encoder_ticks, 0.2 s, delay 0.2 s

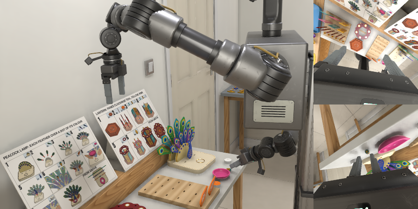R joints -38 25 -49 111 70 -20 -148, 187 -309 779, 70 -32 -64, 53 83 17, 26. L joints 120 7 -111 73 -84 33 152, 584 113 1245, 0 0 -100, 0 -100 0, 110. Torso joints 856. Base. Camera 100 1225 1571, 27 -92 -29, -96 -27 -6
1616,2334,1490,3309,2841,1823,366,26,3416,2129,785,2879,1097,2429,3779,110,856,0,0,2048

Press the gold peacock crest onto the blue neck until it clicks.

1615,2302,1489,3261,2849,1903,232,26,3417,2128,785,2877,1097,2430,3778,110,856,0,0,2048
